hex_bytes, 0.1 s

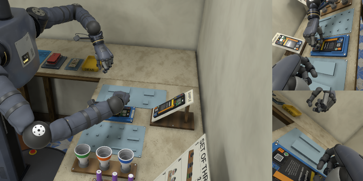R -58 813 1089, 6 91 40, 11 -41 91, 5, tips 17 33 106, 18 61 108, 6 44 74, -9 40 66, -21 39 59. L -149 723 1266, 0 100 0, -57 1 82, 12, tips 17 -28 106, 17 -66 108, 6 -43 74, -10 -40 66, -21 -39 60. Base. Camera 1644, 2 55 84, 100 -3 0

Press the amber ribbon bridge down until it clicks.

7FF8117DD800800800F49800800800800800800800800800800800800800800800800800800800800800DEF800800800800800800800800800800800800800800800800800800
